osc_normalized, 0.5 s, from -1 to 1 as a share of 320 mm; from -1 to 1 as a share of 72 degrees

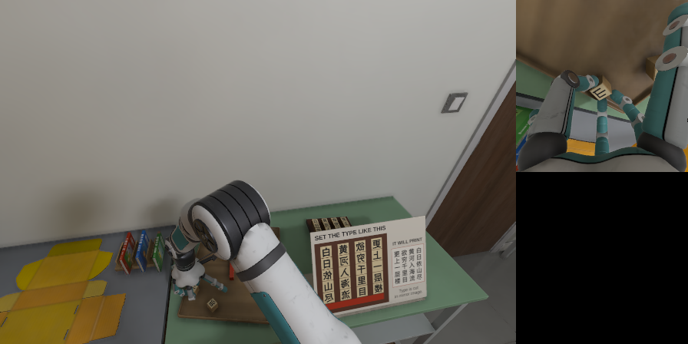R 524 305 34, 0 1 -100, -83 56 0, 28, tips 0 -23 147, 110 -35 132, 13 18 147, -13 18 147, -111 -36 131. Base. Camera 29 171 876, 80 -16 -58, -20 -98 0

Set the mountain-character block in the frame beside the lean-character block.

[0.001, 0.000, 0.050, 0.000, 0.000, 0.000, 0.85, 0.000, 0.007, -0.001, -0.021, 0.006, 0.016, -0.005, -0.006, -0.002, 0.004, -0.004, -0.001, 0.018, 0.005, 0.015, 0.000, 0.000, 0.000]
